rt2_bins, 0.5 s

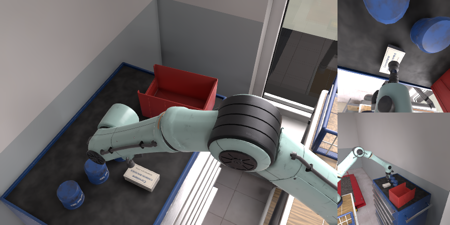R 288 -678 69, 0 1 -100, -83 -56 0, 40. Camera 650 -317 890, -55 -33 -77, -47 88 -4

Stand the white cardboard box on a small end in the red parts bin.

0 128 128 125 129 126 126 0
